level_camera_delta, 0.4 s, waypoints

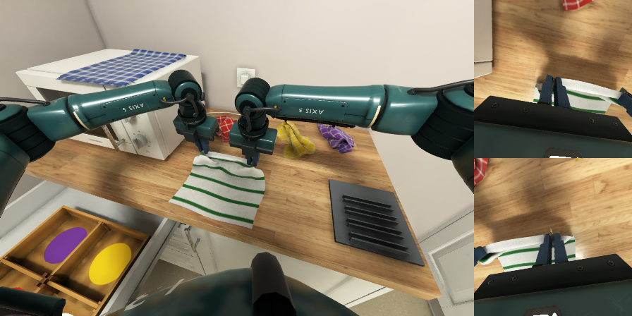R 46 350 375, 6 98 18, 95 0 -32, 7. L -105 351 432, 5 98 19, 95 1 -32, 6. Base. Head 8 42. Camera 586, 0 67 74, 100 0 0

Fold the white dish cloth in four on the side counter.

R489491464510500496498 L488491465511500496499 B500500500 E501500
